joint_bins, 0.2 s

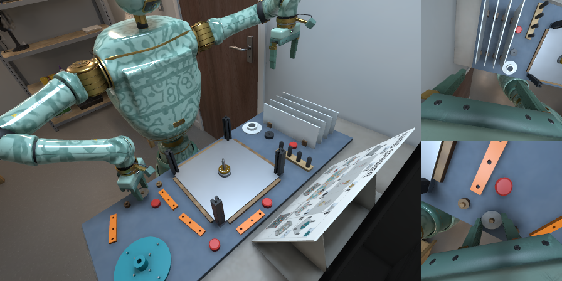R joints 95 68 -121 134 -139 80 4, 318 -283 842, 1 0 -100, 70 -71 1, 41. L joints 124 79 -95 115 154 -135 89, 384 394 1109, 0 0 -100, 0 -100 0, 110. Torso joints 314. Base. Camera 893 -313 1452, -65 40 -65, 62 78 -13

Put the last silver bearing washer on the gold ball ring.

128 128 128 128 128 128 128 73 128 128 128 128 128 128 128 255 128 128 128 128
